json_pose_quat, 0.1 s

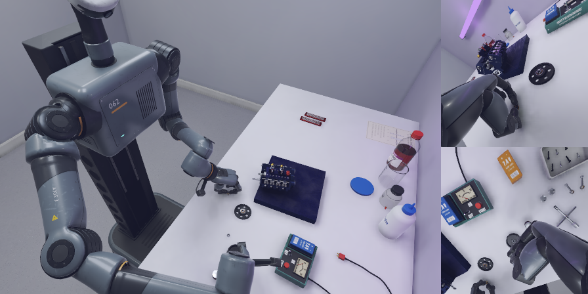R 562 -119 103, -39 82 -42, 17 -38 -91, 0, tips 24 43 81, 23 47 124, 6 44 75, -13 40 67. L 413 95 3, 3 11 -99, -76 -64 -9, 0, tips 17 -33 108, 25 -54 109, 6 -44 66, -13 -41 59. Camera 672 -424 832, -35 61 -71, 87 50 0
{"right": {"position": [0.562, -0.119, 0.103], "rotation": [0.526, -0.822, -0.180, 0.123], "gripper": 0.000, "thumb": [0.024, 0.043, 0.081], "index": [0.023, 0.047, 0.124], "middle": [0.006, 0.044, 0.075], "ring": [-0.013, 0.040, 0.067]}, "left": {"position": [0.413, 0.095, 0.003], "rotation": [0.058, -0.906, 0.420, 0.012], "gripper": 0.000, "thumb": [0.017, -0.033, 0.108], "index": [0.025, -0.054, 0.109], "middle": [0.006, -0.044, 0.066], "ring": [-0.013, -0.041, 0.059]}}

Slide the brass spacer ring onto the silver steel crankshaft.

{"right": {"thumb": [0.025, 0.045, 0.081]}, "left": {"position": [0.413, 0.095, 0.014], "rotation": [0.058, -0.906, 0.420, 0.011], "thumb": [0.018, -0.038, 0.106], "index": [0.025, -0.049, 0.107], "middle": [0.006, -0.044, 0.065], "ring": [-0.013, -0.041, 0.058]}}
